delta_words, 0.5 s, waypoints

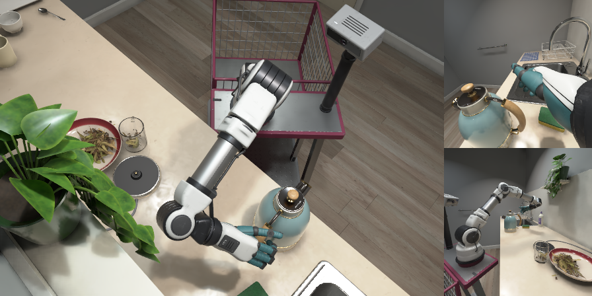R 139 888 315, 55 71 43, 69 -10 -72, 0, tips 65 96 79, 23 81 105, 4 84 111, -14 78 106. Camera 1099, 4 84 54, 100 -5 0

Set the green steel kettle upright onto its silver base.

R right 26 down 43 away 30 cw 1t500500500i500500501m500500500r500500500
